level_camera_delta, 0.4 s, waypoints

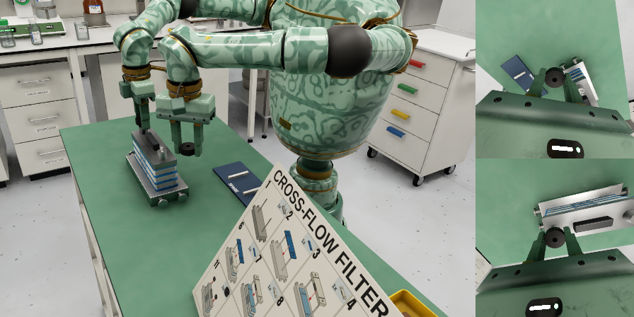R -237 451 920, 1 100 -1, 50 -1 -86, 35. L -93 410 714, 2 100 -1, -97 2 25, 34. Base. Camera 591, 2 52 86, 100 -3 0

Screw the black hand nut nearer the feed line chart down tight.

R501501500500514500490 L500500500500500500489 B500500500
